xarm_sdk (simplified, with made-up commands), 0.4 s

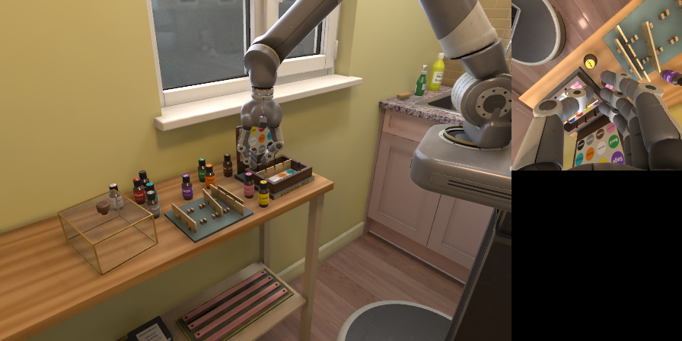R 555 199 138, 4 2 -100, 83 55 4, 10, tips 0 -17 176, 30 15 178, 0 16 178, -30 15 178. Base. Camera 64 930 543, 51 -73 -45, -83 -56 -1
arm.set_servo_cartesian([555.0, 199.1, 137.8, 177.4, 0.0, 123.5])
arm.set_gripper_position(53)
arm.move_thumb(0.0, -17.2, 176.1)
arm.move_index(30.3, 15.5, 178.2)
arm.move_middle(0.0, 15.6, 178.4)
arm.move_ring(-30.3, 15.1, 178.1)
base.move(0.0, 0.0, 0.0)

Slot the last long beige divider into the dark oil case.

arm.set_servo_cartesian([545.0, 253.8, 132.0, 177.9, -0.2, 140.6])
arm.move_thumb(0.0, -16.9, 175.8)
arm.move_index(30.3, 15.1, 177.4)
arm.move_middle(0.0, 15.5, 178.5)
arm.move_ring(-30.3, 14.5, 177.4)
